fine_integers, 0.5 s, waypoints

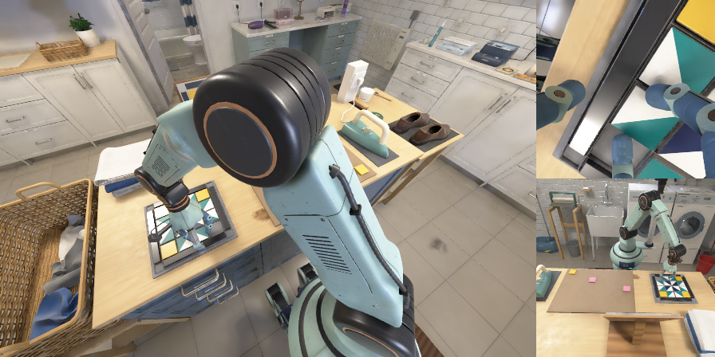R 320 272 37, -26 1 -97, 97 -2 -26, 50, tips 0 -43 147, 26 11 149, -26 12 149. Base. Camera 41 175 601, 53 -29 -79, -48 -88 0
32020,27243,3706,-20995,-20585,2705,5030,0,-4262,14684,2570,1117,14941,-2630,1176,14949,0,0,0

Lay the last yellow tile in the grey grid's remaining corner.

31862,24475,6172,-20995,-20586,2702,6829,0,-4050,14668,3619,2155,14646,-3623,2079,14727,-43,1,2
